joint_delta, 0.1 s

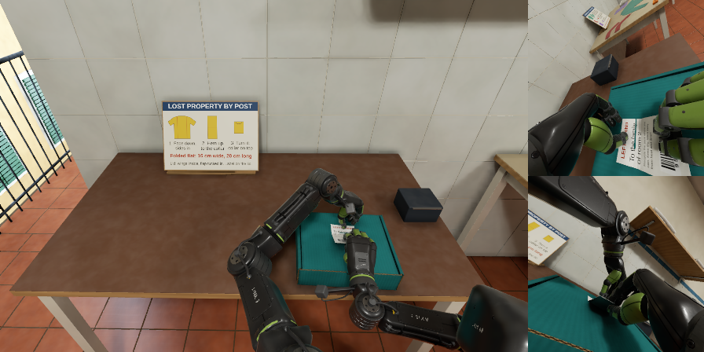R joints 63 -7 -90 95 -30 -85 87, 490 207 910, 80 25 -55, 54 11 84, 3, tips 15 37 125, 21 54 126, 4 56 125, -12 53 120, -28 52 109. L joints 66 41 -43 83 75 -77 -11, 587 219 890, 2 -5 -100, -75 66 -4, 20, tips 19 -29 125, 21 -63 125, 4 -63 125, -13 -64 122, -28 -66 109. Torso joints 293. Base. Camera -127 211 1572, 74 31 -60, 39 -92 -1

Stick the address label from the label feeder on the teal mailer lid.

R499503504523507489486513t500495500i500505500m500502501r500505501l500509500 L493501499500499506497501t498500500i500500500m500500500r500500500l500501500 B500500500
